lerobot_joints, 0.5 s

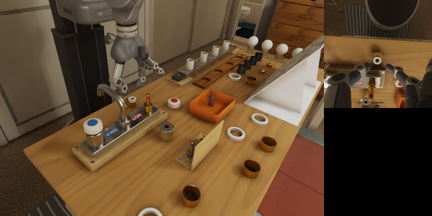R joints 77 62 70 125 -93 67 -73, 463 -136 87, 0 4 -100, -5 100 4, 37, tips 0 -31 175, 30 125 157, 0 29 178, -30 123 159. Torso joints 800. Base. Camera 955 -540 468, -53 61 -60, 73 68 4
{"j1.pos": 77.3, "j2.pos": 62.0, "j3.pos": 70.1, "j4.pos": 125.3, "j5.pos": -92.5, "j6.pos": 67.4, "j7.pos": -72.9, "grip.pos": 25, "thumb_x.pos": 0.0, "thumb_y.pos": -31.2, "thumb_z.pos": 175.5, "index_x.pos": 30.3, "index_y.pos": 124.5, "index_z.pos": 157.2, "middle_x.pos": 0.0, "middle_y.pos": 29.4, "middle_z.pos": 178.2, "ring_x.pos": -30.3, "ring_y.pos": 123.0, "ring_z.pos": 158.6, "t1.pos": 799.7, "forward.pos": 0.0, "left.pos": 0.0, "turn_left.pos": 0.0}

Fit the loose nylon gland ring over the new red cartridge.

{"j1.pos": 76.7, "j2.pos": 62.5, "j3.pos": 69.0, "j4.pos": 125.1, "j5.pos": -93.2, "j6.pos": 66.8, "j7.pos": -72.3, "grip.pos": 25, "thumb_x.pos": 0.0, "thumb_y.pos": -32.0, "thumb_z.pos": 174.9, "index_x.pos": 30.3, "index_y.pos": 123.8, "index_z.pos": 157.3, "middle_x.pos": 0.0, "middle_y.pos": 29.7, "middle_z.pos": 177.5, "ring_x.pos": -30.3, "ring_y.pos": 125.2, "ring_z.pos": 156.4, "t1.pos": 799.7, "forward.pos": 0.0, "left.pos": 0.0, "turn_left.pos": 0.0}
